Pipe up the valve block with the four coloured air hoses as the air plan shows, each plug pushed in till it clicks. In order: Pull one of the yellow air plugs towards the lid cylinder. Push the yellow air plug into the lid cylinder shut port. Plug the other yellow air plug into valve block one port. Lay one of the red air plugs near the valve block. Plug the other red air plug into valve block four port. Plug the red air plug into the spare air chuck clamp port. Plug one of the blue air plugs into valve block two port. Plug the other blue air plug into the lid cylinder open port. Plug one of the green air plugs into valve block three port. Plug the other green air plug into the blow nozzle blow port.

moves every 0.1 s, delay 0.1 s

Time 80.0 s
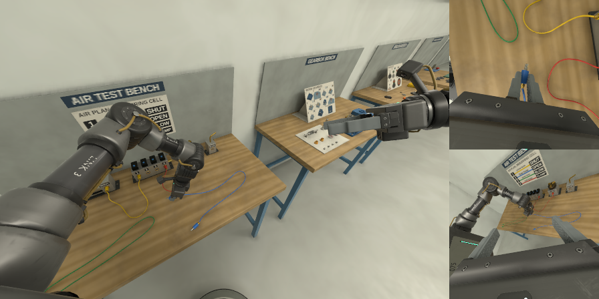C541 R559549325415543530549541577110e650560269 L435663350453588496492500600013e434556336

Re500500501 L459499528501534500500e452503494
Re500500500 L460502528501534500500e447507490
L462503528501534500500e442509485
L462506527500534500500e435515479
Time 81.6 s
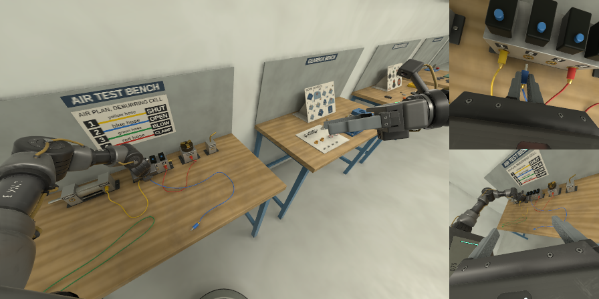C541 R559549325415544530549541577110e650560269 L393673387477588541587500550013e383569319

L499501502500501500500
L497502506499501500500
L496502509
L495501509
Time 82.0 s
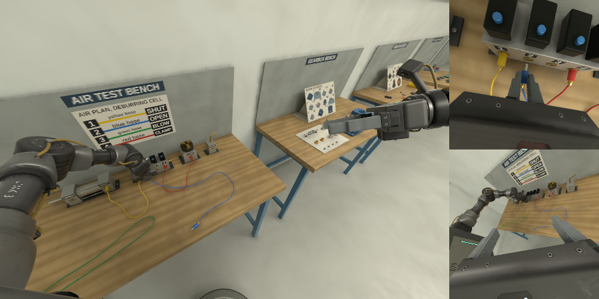C541 R559549325415544530549541577110e650560269 L392673388477588541587500549013e384570320

L495500509
L495499508
L495499509
L494501511
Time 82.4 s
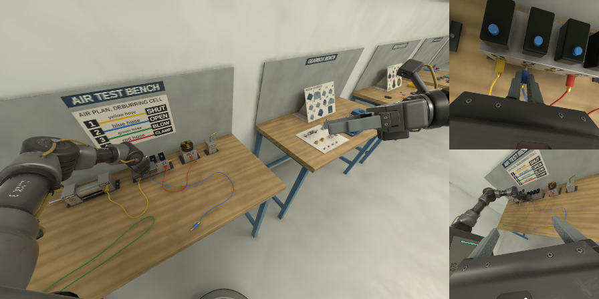C541 R559549325415543530549541577110e650560270 L390673392477589541587500549013e385571321

L494501511
L494501511
L493501512
hold
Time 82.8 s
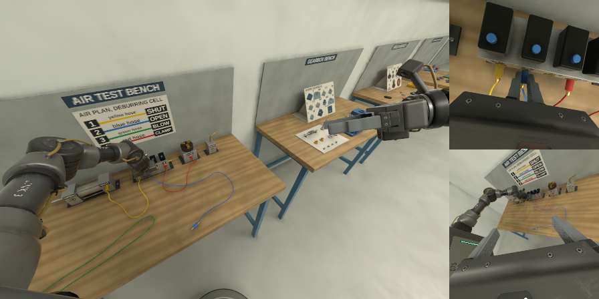C541 R559549325415543530549541577110e649560270 L389673394477589540587500549013e387572323

hold
hold
L498501503
L500501499
L501500498
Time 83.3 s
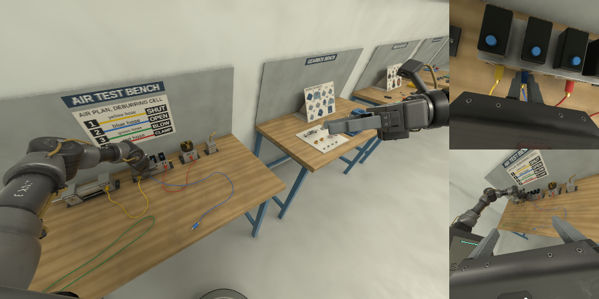C541 R559549325415543530549541577110e650560269 L389673394477589540587500549013e387572322

hold
hold
hold
hold
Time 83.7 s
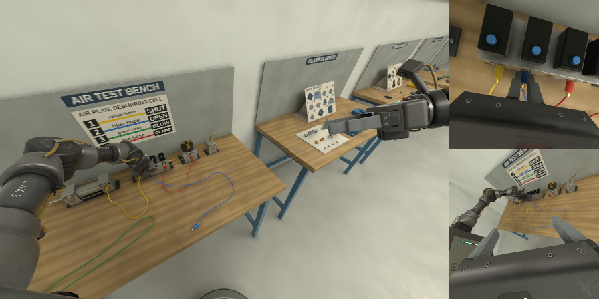C541 R559549325415544530549541577110e650560269 L389673393477588541587500549013e387571321

L501500499500500500513
hold
L500500500
hold
hold
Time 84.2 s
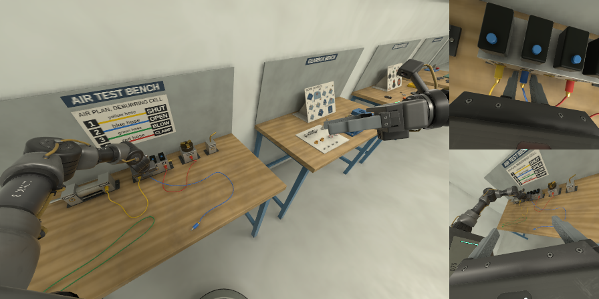C541 R559549325415544530549541577110e650560269 L389673393477588541587500549026e387571321

L500499500
L502491496
L506482491
L514471483500496500500
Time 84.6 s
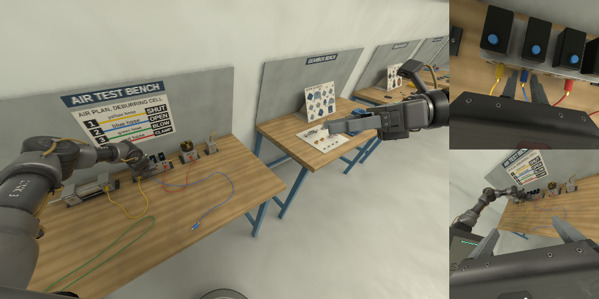C541 R559549325415544530549541577110e650560269 L390671392477588541587500549026e386571321

L522466474499490499500e495475500
L533471469499481499500
L540480465499474499500
L545489465500470500500
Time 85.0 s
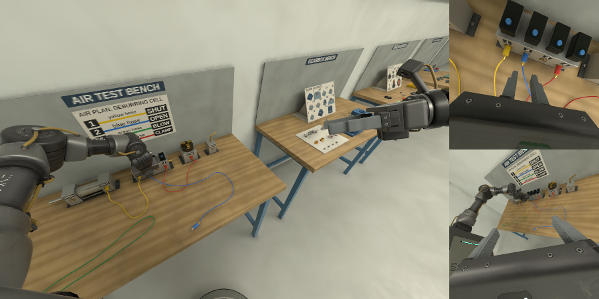C541 R559549325415544530549541577110e650560269 L400660382471589536577499564026e384562321

L546493466500468500500e545500524
L546497466499467500500e555495526
L545499465499468499500e559489524
L546501464499468500500e560488520
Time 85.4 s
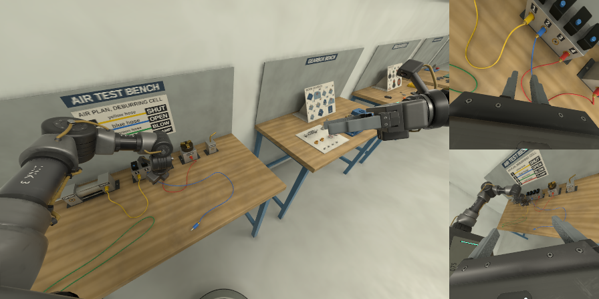C541 R559549325415544530549541577110e650560269 L417657368460589521544498590026e400561329

L546502464499467500500e561489516
L547504465499467499500e558491512
L548506465499467499500e556492508
L547508464499468499500e548499505
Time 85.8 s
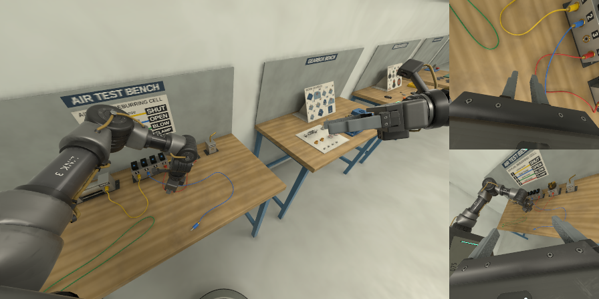C541 R559549325415544530549541577110e650560269 L436658355456590502501498600026e422557335

L548509464499468499500e542504502
L548511465499468499500e533511499
L549512465499468499500e527517498
L546512467499470499500e521516497
